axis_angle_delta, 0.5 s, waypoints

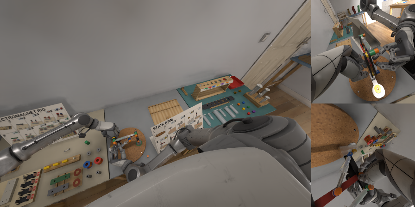R 404 117 159, 100 -6 1, 6 86 -50, 6, tips 17 39 135, 26 59 135, 6 61 135, -11 46 60. L 464 128 163, -31 1 -95, 6 100 0, 11, tips 16 -37 134, 24 -64 136, 7 -64 135, -11 -65 131. Base. Head -24 52. Camera 124 -29 856, 56 -25 -79, -41 -91 0

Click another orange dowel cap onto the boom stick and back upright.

right position: 0.2 0.1 0.0; gripper: 0.0; thumb: -0.2 1.0 -0.3; index: -0.2 -0.6 -0.2; middle: 0.0 -0.4 -0.2; ring: 0.0 -0.1 0.1
left rotation: 0.99 0.11 0.03 0.1; gripper: 1.1; thumb: 0.0 0.0 0.0; index: 0.1 0.0 -0.1; middle: 0.0 0.0 0.0; ring: 0.0 0.0 0.0
base: 0.0 0.0 0.0
